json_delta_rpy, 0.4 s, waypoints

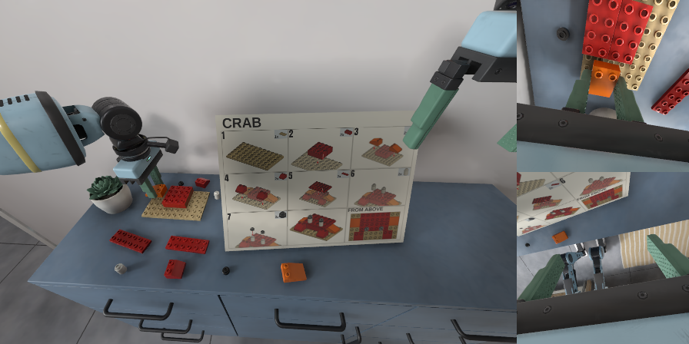R 458 -242 307, 0 0 -100, 0 -100 0, 110. L 584 303 47, 1 0 -100, -100 3 -1, 30. Base. Camera 242 4 439, 73 4 -68, 5 -100 0

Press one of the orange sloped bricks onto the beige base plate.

{"left": {"position": {"x": 0.1, "y": -2.1, "z": -15.2}, "rotation": {"roll": 0.0, "pitch": 0.0, "yaw": 0.1}, "grip": 0.16}, "base": {"forward": -0.1, "left": 0.1, "turn_left": 0.0}}
